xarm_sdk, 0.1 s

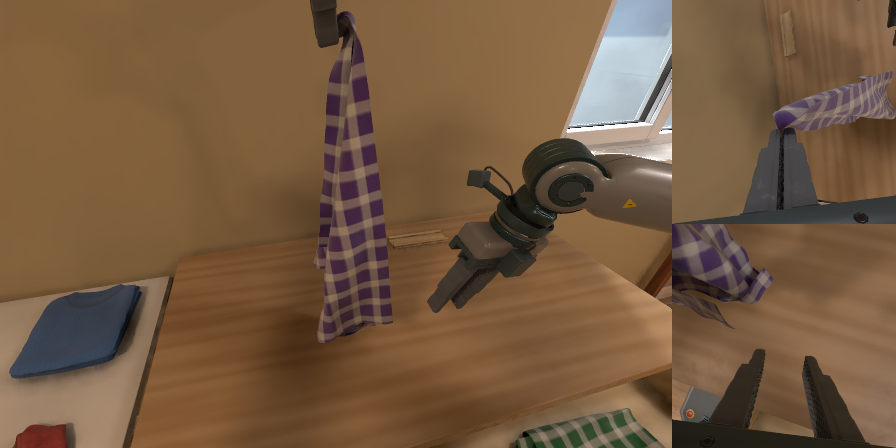R 503 -236 1012, 18 28 -94, 28 -93 -22, 41. L 566 -41 1400, 56 -15 -82, -83 -13 -54, 2. Base. Head -6 32. Camera 144 -11 1400, 85 -8 -53, -10 -100 0
right.set_servo_cartesian([503.2, -235.6, 1011.5, -167.0, -14.2, 13.6])
right.set_gripper_position(272)
left.set_servo_cartesian([565.6, -41.0, 1400.5, -146.5, -11.2, -88.5])
left.set_gripper_position(13)
base.move(0.0, 0.0, 0.0)
head.move(-5.7, 31.6)

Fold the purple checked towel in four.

right.set_servo_cartesian([510.7, -234.0, 1018.9, -163.2, -18.9, 16.8])
left.set_servo_cartesian([565.6, -37.5, 1409.7, -148.8, -16.3, -79.2])
left.set_gripper_position(0)
head.move(-5.7, 31.8)
